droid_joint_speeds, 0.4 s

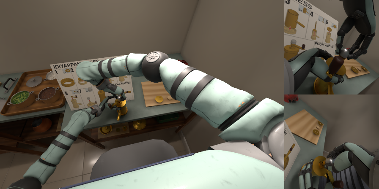R joints 90 -2 -94 50 153 -137 -123, 409 35 166, 0 0 -100, -46 -89 0, 15, tips 12 25 104, 20 51 106, 5 54 105. L joints 10 28 -32 97 93 -32 25, 411 43 113, -11 -93 -34, -99 12 0, 57, tips 13 -3 104, 19 -74 106, 5 -71 105. Torso joints 362. Base. Head -13 54. Camera 78 -12 662, 55 -13 -83, -22 -98 1

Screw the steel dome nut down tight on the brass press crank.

[-0.31, 0.22, 0.54, -0.22, 0.20, 0.26, 1.40, 1.00, 0.000, 0.000, 0.000, 0.000, -0.002, -0.001, 0.000, 0.000, 0.000, 0.00, 0.00, 0.00, 0.00, 0.00, 0.00, 0.00, 0.48, 0.000, 0.000, 0.000, 0.000, 0.000, 0.000, 0.000, 0.000, 0.000, 0.000, 0.000, 0.000, 0.000, 0.00, 0.00]
